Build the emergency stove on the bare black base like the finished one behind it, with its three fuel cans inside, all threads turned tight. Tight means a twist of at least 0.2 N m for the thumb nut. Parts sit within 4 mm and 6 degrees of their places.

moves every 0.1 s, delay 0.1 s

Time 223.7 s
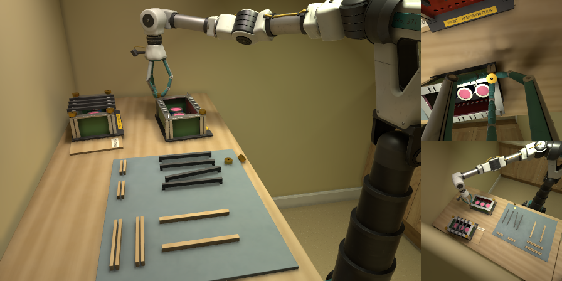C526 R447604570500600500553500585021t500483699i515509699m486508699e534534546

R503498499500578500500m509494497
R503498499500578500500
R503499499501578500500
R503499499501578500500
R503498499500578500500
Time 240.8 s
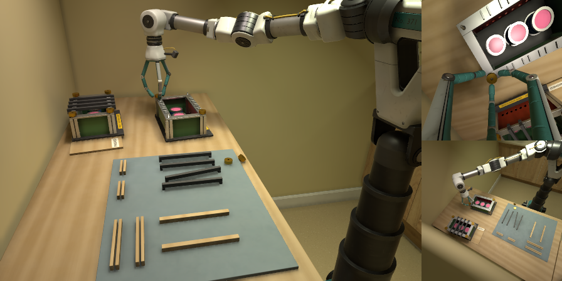C526 R446605570500600500443500418035t500476699i521512700m479512700e534536545

R503498499501423500500e496499496
R502498499500422501500
R502498498500422501500
R503498499500422500500
R503498499501423500500
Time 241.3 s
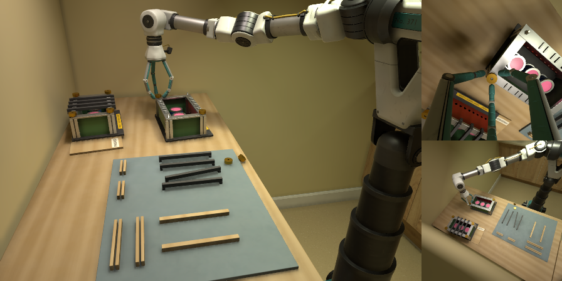C526 R446605570500600500549500413035t500476699i521512700m479512700e534536545

R503498499501423500500
R503498498500422501500
R503498498500422500500
R503498499500422500500
R503498499500423500500
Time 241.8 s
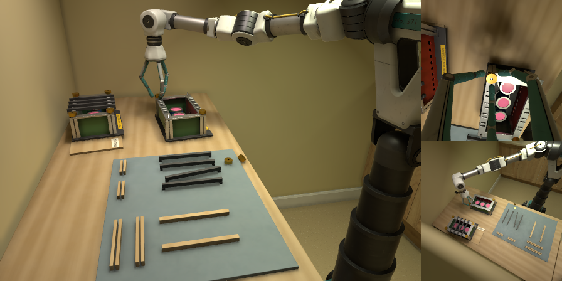C526 R446605570500600500600500506035t500476699i521512700m479512700e534535546

R503498499500423500500
R503498499500422500500
R502498498500422500500
R502498498500422500500
R502498498500422501500
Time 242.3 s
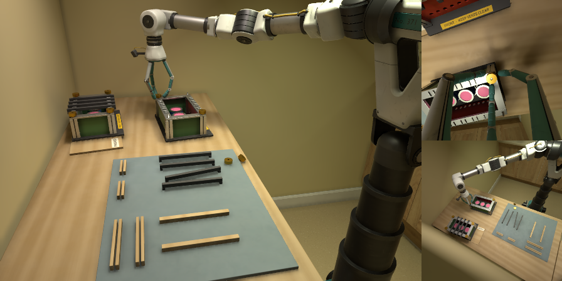C526 R446605570500600500539500592035t500476699i521512700m479512700e534534546

R503498499500422500500
R503498499500423500500t500505500i495497500m504497500e497499495
R503498498500423500500
R503498498500436500500t500505500i495497500m504497500
R503498499500459500500t500505500i495497500m505498500
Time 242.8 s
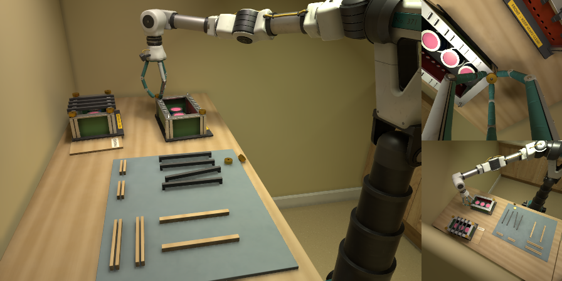C526 R446605570500600500429500570025t500481699i516509700m483509700e535533546

R503498499500493500500t500505500i495497500m505498500
R502498498500528500500t500501500i498499500m501500500
R502498498500553500500t500504498i493496497m506497498
R502498498500566501500t500508497i487493495m511493496
R503498499500570501500t500512496i485492494m514491494
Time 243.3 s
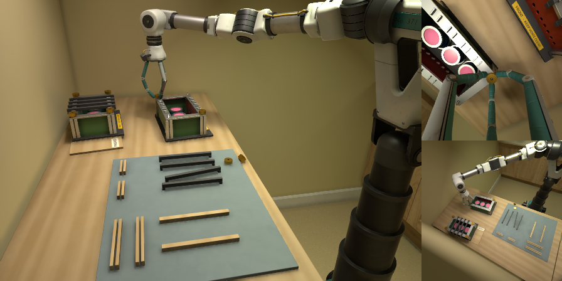C526 R446605570500600500447500585022t500482699i515508700m485509700e534533546

R503498499500571501500
R503498499500571500500i485493494
R502498499500572500500e494502492
R502498498500572500500t500507498i490496496m508495497
R503498498500572501500m509495497
